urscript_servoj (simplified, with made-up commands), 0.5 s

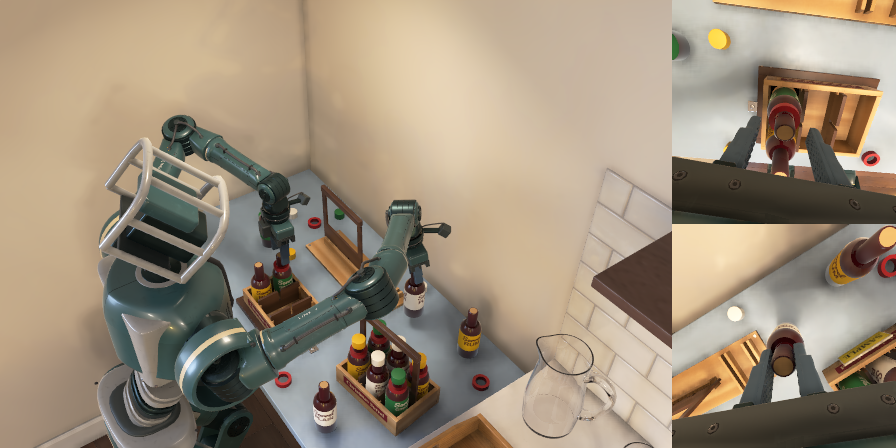R joints 110 14 -117 65 -72 75 -118, 603 -110 177, 17 -6 -98, -29 -96 0, 24. L joints 111 46 -106 121 103 -82 66, 373 157 165, 0 0 -100, -13 -99 0, 53. Torso joints 355. Base. Camera -226 -1058 1440, 40 63 -66, 84 -55 -2
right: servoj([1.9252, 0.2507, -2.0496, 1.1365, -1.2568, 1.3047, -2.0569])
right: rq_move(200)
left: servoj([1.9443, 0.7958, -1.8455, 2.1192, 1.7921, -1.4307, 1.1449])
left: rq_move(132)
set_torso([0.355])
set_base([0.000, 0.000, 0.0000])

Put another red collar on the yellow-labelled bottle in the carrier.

right: servoj([2.0819, 0.1545, -2.0246, 1.4192, -1.1847, 1.3494, -1.4741])
right: rq_move(223)
left: servoj([1.9845, 0.9496, -1.8395, 1.9616, 1.8189, -1.5447, 0.8502])
left: rq_move(125)
